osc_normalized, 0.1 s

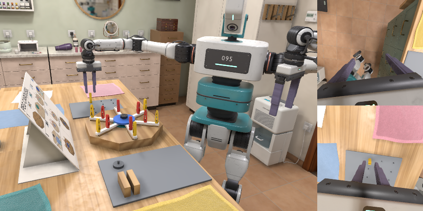R 231 -721 964, 0 0 -100, -73 68 0, 33. L 364 248 1107, 0 0 -100, 89 -45 0, 115. Base. Camera 1314 146 1442, -86 -35 -38, -39 92 5

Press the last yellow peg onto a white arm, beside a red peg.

[0.001, -0.006, -0.048, 0.000, 0.000, 0.000, 0.49, 0.000, 0.000, 0.000, 0.000, 0.000, 0.000, -0.80, 0.000, 0.000, 0.000]
